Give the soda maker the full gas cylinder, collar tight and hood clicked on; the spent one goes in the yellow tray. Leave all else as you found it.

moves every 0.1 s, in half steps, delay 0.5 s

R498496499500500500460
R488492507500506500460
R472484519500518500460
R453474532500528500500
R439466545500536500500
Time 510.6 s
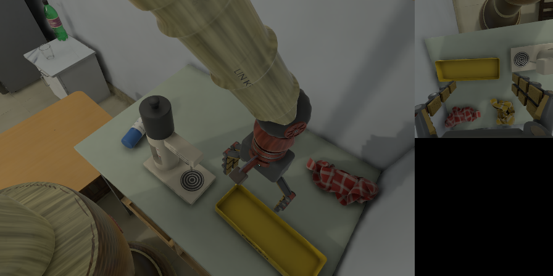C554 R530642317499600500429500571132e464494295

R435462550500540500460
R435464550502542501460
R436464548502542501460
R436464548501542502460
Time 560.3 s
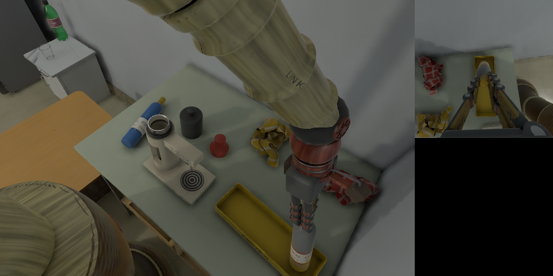C554 R555638299521595478430500429020e468498292

R446562543489492516500
R451566538487492515500
R459568534485494514500
R467572528482496511500
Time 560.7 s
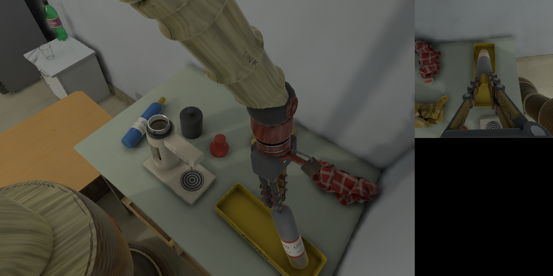C554 R543645312522595476433497426021e464499300

R478574517476498503500
R488576505470498495500
R497576497470498487500
R504570495473498484500
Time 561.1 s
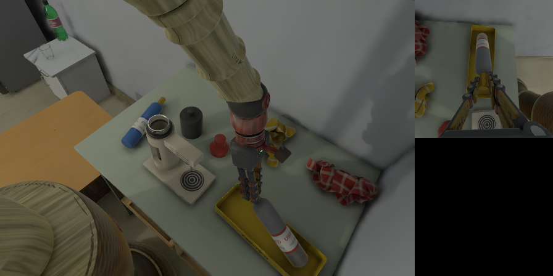C554 R532658322515594468439484423021e468507310

R504560495477498485500
R501550496481498486500
R499538496486498490500
R501524496492498493500
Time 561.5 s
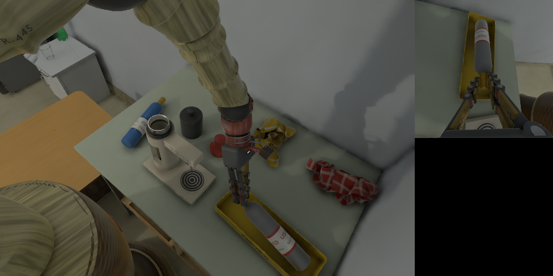C554 R529676325514585450440467427021e475523325

R501508496
R501502498501500498500
hold
hold
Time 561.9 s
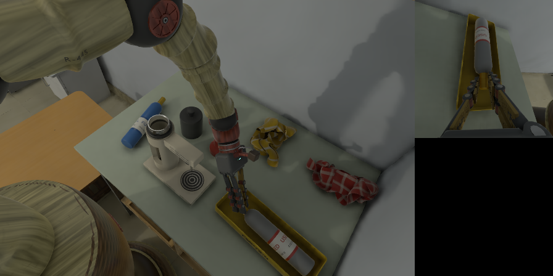C554 R529689324523573435436461433021e478542337

R501498498
hold
hold
hold
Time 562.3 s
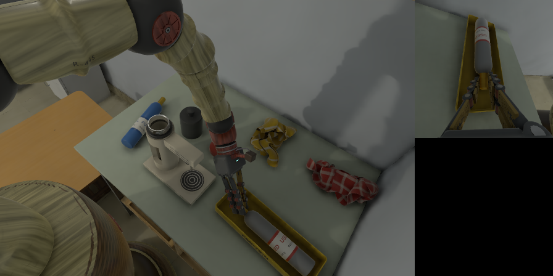C554 R529691324525570433435461434021e478547339

R499496498500500500500
hold
hold
hold
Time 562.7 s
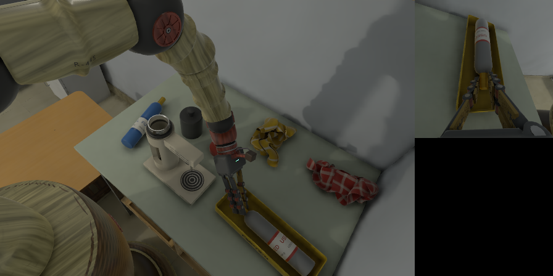C554 R530691324525570433435461435021e478547340

R499498498500500500525
R499500498
R499502498502500501500
hold
R501498498
hold
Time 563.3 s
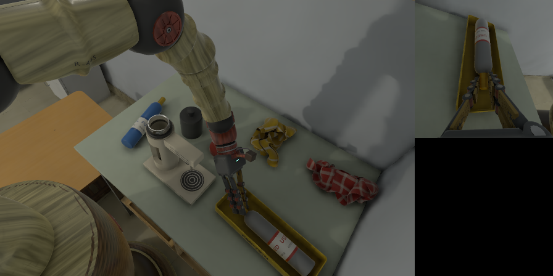C554 R530691324525570433436461435021e478547339

hold
hold
R500494500
R507472506
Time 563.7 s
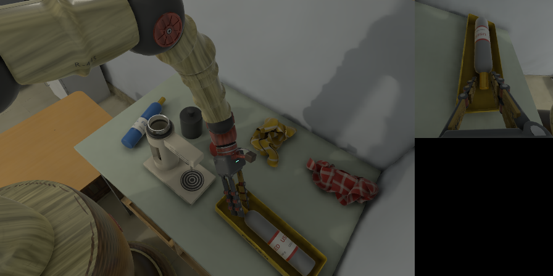C554 R529691324525570433436461434040e479547339

R513444514
R512422531502504499500
R506412545503508497500
R488418563507514496500
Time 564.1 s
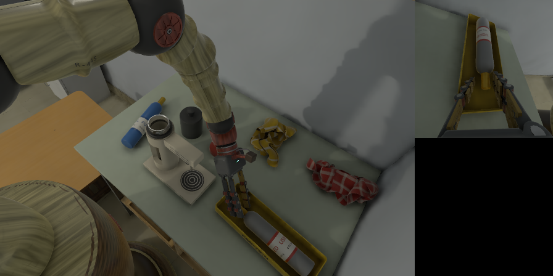C554 R530691324525570433436461434046e479548339

R469432576510520495500
R461440582510524493500
R457444583511526491500
R456444585511526491500
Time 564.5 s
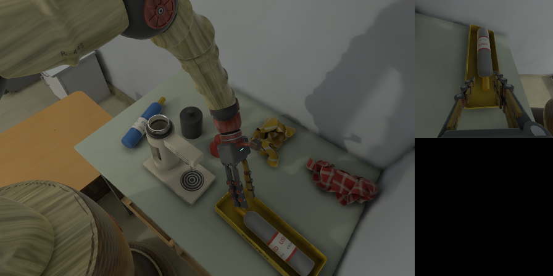C554 R532679329525571434434462435046e477540338

R456444585510526493500
R453448582510526495500
R451452584510528495500
R444458584510530493500
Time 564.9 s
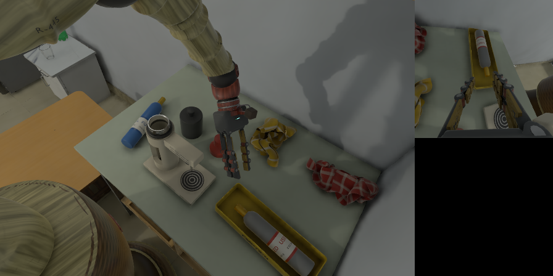C554 R526665346519575436423471443046e470531341

R440466583510530493500
R433476580509532492500
R427486579508532494500
R420500575508532494500
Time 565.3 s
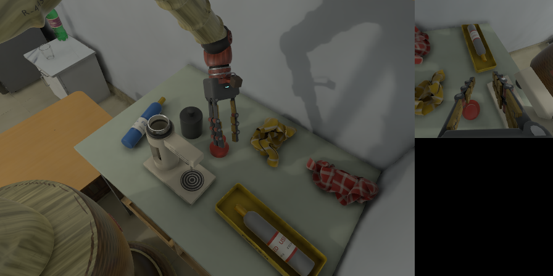C554 R516653365512578439412480457046e463526346

R417508570508534494500
R415520563506532495500
R414528558506532495500
R412536553506532495500
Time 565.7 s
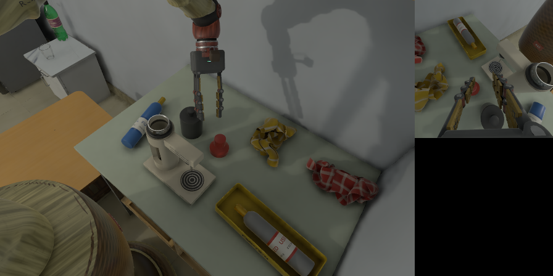C554 R503647384504582443403489477046e457525351

R411540549505530497500
R412544545503528497500
R412546545503528497500
R412546545503530497500
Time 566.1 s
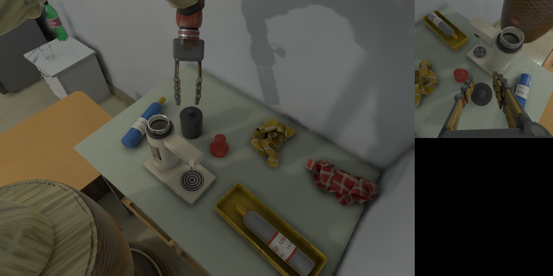C554 R485650400495584446400494500046e451529358

R415544542503528497500
R430536534502524499500
R449526525502518501500
R471514512502510501500
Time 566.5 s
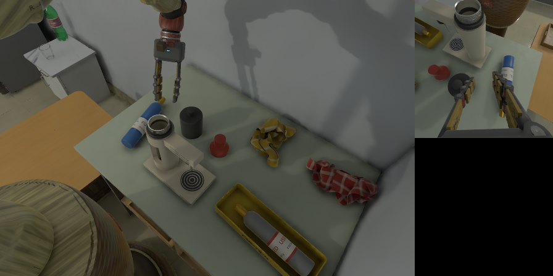C554 R466659411487586450402498521046e445536365

R489504503
R497498497
R499498496
R499498498500502500500
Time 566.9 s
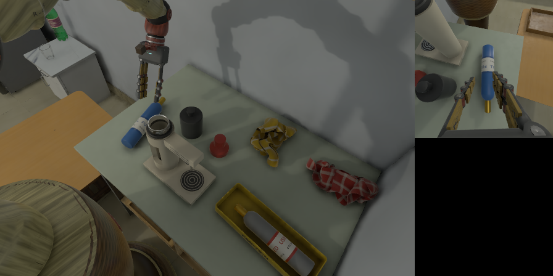C554 R449668421480586453408500539046e439543371

hold
hold
R501496496
hold
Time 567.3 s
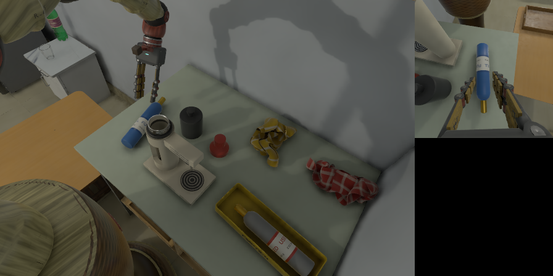C554 R447669422479587454409500542046e437545372

R502496494
R502496492
hold
hold
R499500496500500500528
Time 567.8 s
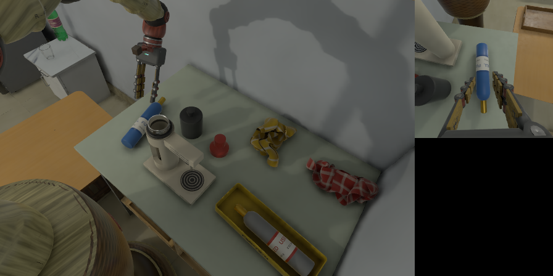C554 R447669422479586454409500542046e438545372

R498516485
R495538474
R492558464
R490566462
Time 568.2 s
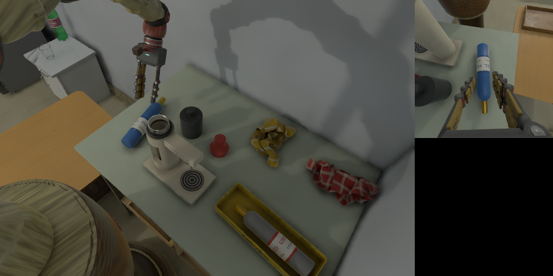C554 R447669421479587455409500542046e438545372

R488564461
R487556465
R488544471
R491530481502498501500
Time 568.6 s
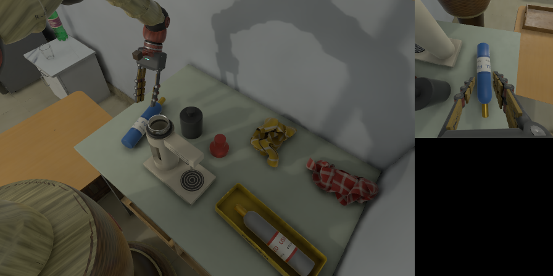C554 R447674419479586454409500542050e438546372

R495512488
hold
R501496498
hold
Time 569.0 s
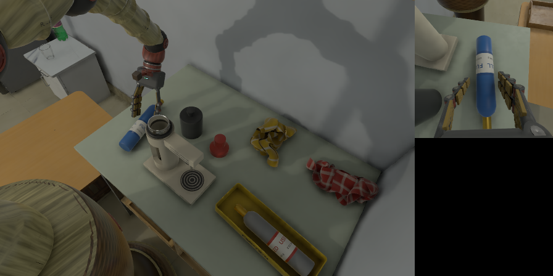C554 R444689411479586454410500543074e438552372

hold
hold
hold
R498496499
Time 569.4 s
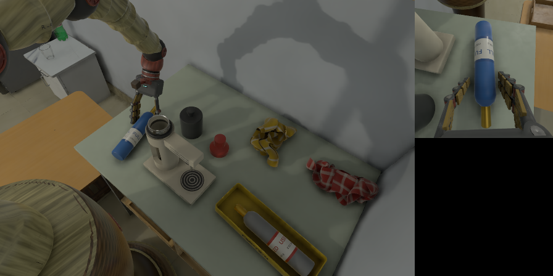C554 R443693409479586454409500542074e438553373

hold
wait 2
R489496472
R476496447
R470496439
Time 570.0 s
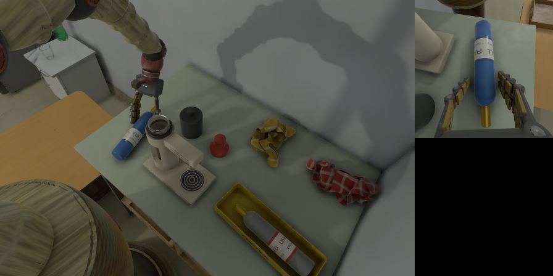C554 R443693409479587454409500542074e438554373

R473496448
R484496468
R495496488
hold
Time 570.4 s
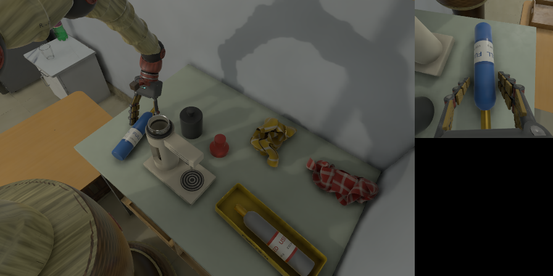C554 R441693405479586454409500542074e437552372

hold
R499496496
hold
hold
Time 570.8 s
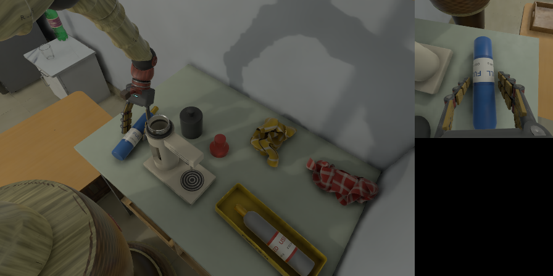C554 R436693397479587455409500542074e435547369

hold
R501496498500500500460
R501496498500500500460
R501496498500500500460
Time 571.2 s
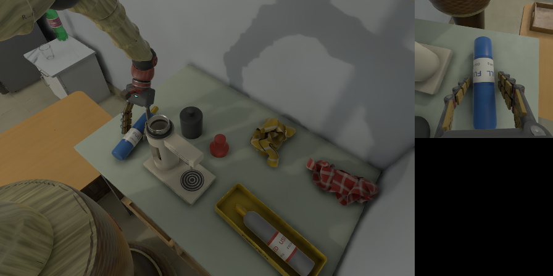C554 R436693396479587454409500542074e435547369

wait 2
R499498498500500500460
R499498498500500500460
R501496496500500500460
R501496496500500500490
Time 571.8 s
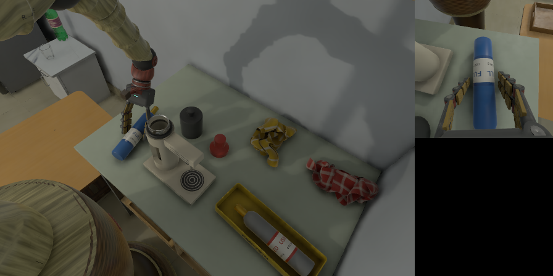C554 R436693396479586454409500542072e435547369

R501496496500500500490
R499496498500500500490
hold
R499484498
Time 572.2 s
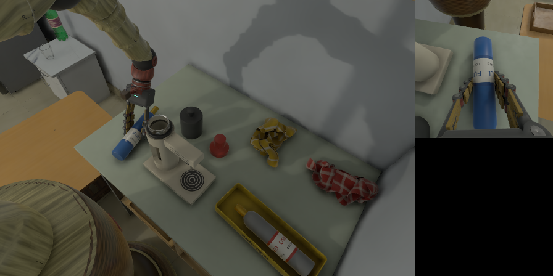C554 R436693396479586454409500542051e435547369

R501462496
R502440501504502495500
R501424502508504488500
R501428504510506480500
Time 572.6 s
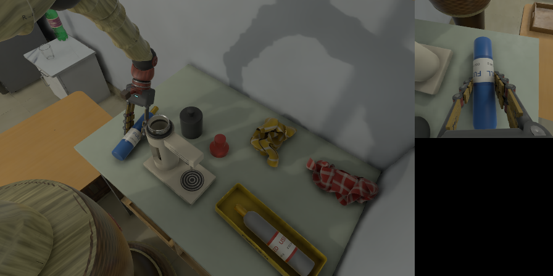C554 R436693396479586454409500542051e435547369

R502444507512510474500
R504460507515512471500
R505468510517510470500
R504472509517510470500
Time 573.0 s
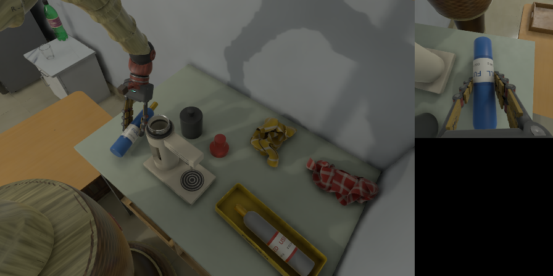C554 R436685397481588456410502543051e434541367

R502474507517512472500
R503476505519512472500
R504476507520512473500
R504480507520512473500
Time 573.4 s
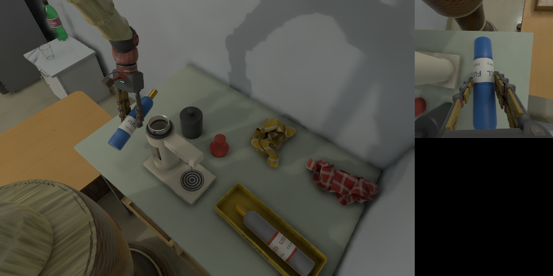C554 R437676398497594467415515551051e427527359

R502482509520512473500
R502482509520510473500
R502482507522510473500
R503484505524512474500
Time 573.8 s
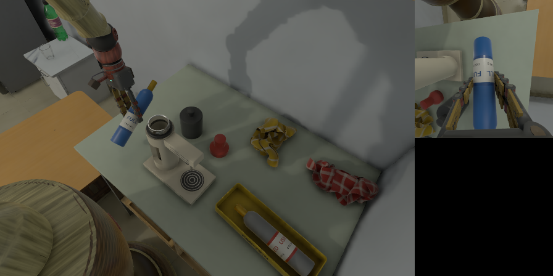C554 R438672400516597481425525561051e420519353

R503484505524512474500
R502484507524510476500
R504482509526510476500
R504484507528510475500
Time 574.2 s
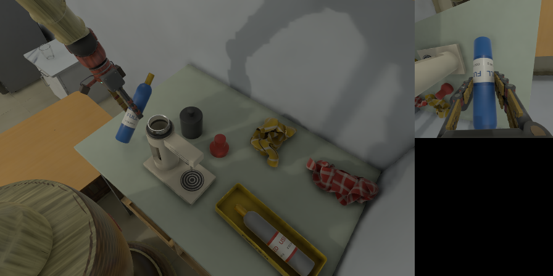C554 R439669402535593494436529571051e413517348

R502484507528508475500
R503486505528508477500
R502488507528508477500
R505494506528508477500
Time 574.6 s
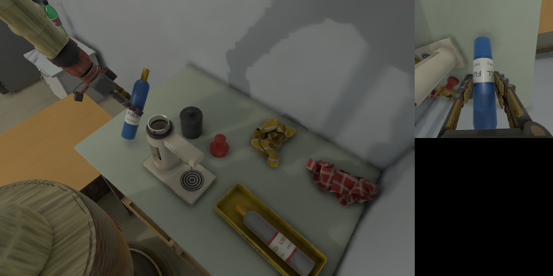C554 R440667404552585507448526581051e407519342

R505496506527508479500
R503504505526506481500
R501514504524504482500
R502522501516502488500
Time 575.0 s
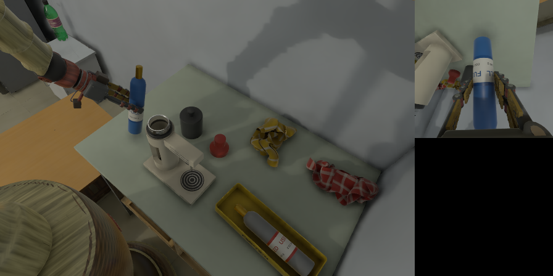C554 R440665406567571520458516589051e402525338

R501526498
R501518498502500499500
Re500522500
R501502496
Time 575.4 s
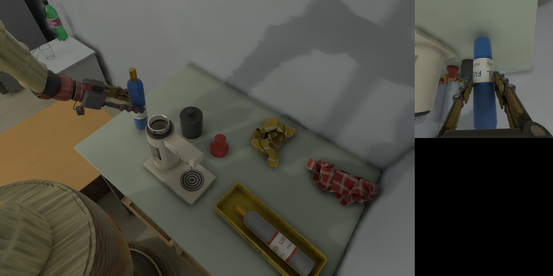C554 R441667408579555528464503593051e397535339

hold
hold
R499496498500500500500
hold
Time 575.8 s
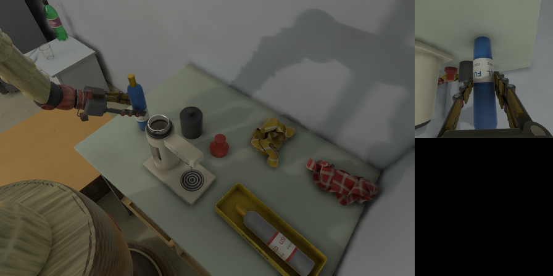C554 R441672408581550530465500594051e395542342

hold
hold
R499494496500500500500
hold
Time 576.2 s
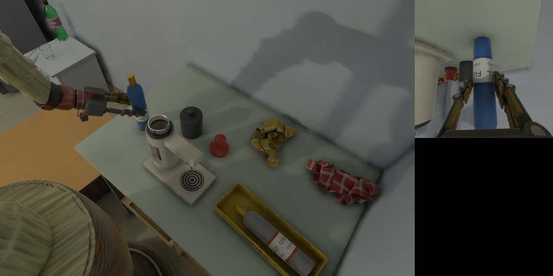C554 R441672409581550530465500594051e395543341

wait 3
R503500497502500501521
R503504497502498501500
R503504497
R503504497499500502500
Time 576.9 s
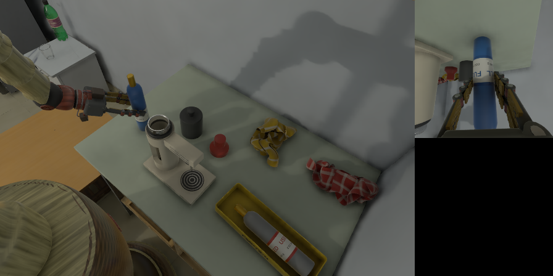C554 R441672409581550530465501594051e395543341

hold
hold
hold
hold
hold
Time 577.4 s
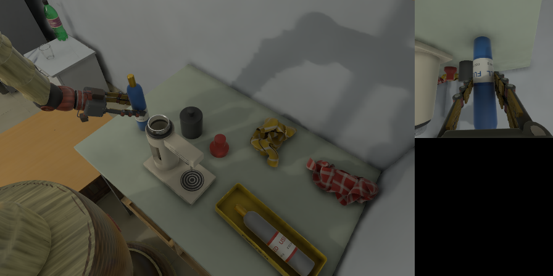C554 R441672408581549531464500593051e395543341

R501494498499500502500
R501484498497500510500
R503472497492500521500
R505460497489500532500
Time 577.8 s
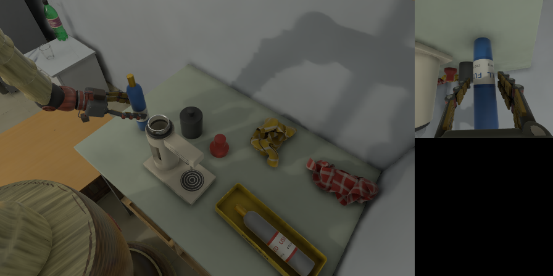C554 R442673408581550531464500593072e395544341

R507452498484502539500
R504446499484502541500
R504446499483500543500
R504446499483500543500
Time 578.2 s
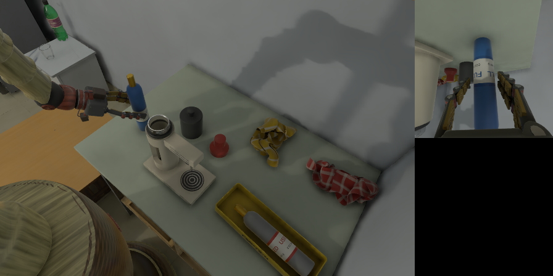C554 R441672408579553530464500593072e396541340

R504446501483502543500
R504446499481502542500
R506446500481500542500
R504448499483500543500
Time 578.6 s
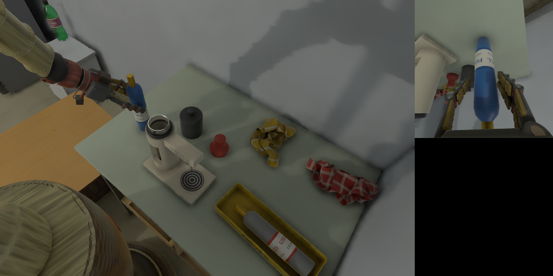C554 R442663408562575524464500593072e405523334

R502450499484502541500
R502458499488502534500
R501466498490500526500
R499480498494500515500
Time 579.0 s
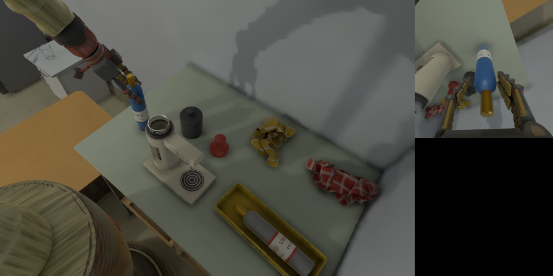C554 R443652408535593513465500593072e414506332

R501490498498500506500
hold
hold
hold
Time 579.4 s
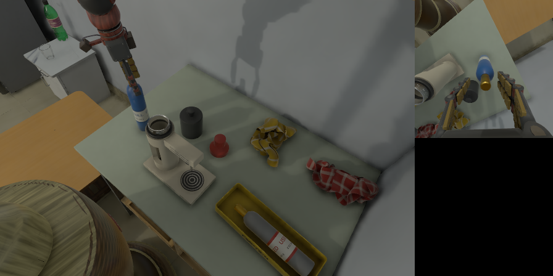C554 R444642409507600503465500594072e422499332

hold
R492498498500500500473
R485498500
hold
